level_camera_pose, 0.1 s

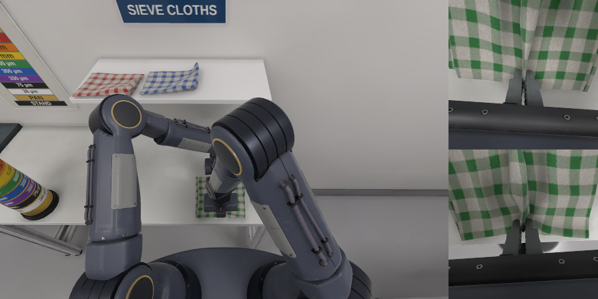R -12 734 271, 0 100 0, 100 0 3, 6. L -17 733 415, 0 100 0, -100 0 -3, 4. Base. Head 0 52. Camera 748, 0 79 61, 100 0 0
R497683318500600500600500503006 L496683354500600500400500497004 B500500500 E500500

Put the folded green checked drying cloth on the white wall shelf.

R497681318500600500600500503007 L496682354500600500400500497000
